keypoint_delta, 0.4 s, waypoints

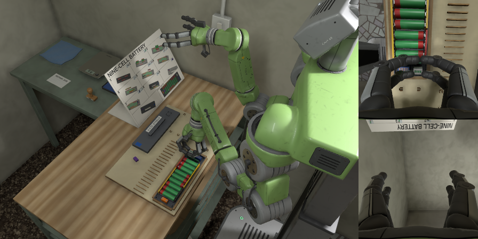R -18 661 1048, -84 18 51, -52 0 -85, 126, tips 18 -74 147, 18 74 147, -18 74 147, -18 -74 147. L 37 1073 760, -18 94 -29, -85 0 52, 0, tips 18 10 128, 18 -5 127, -18 -15 131, -18 15 131. Base. Camera 1120, 0 75 67, 100 0 0

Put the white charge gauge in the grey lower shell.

R500500500 L497504501502503501510501496t500500500i500500500m500510495r500491496 B500500500
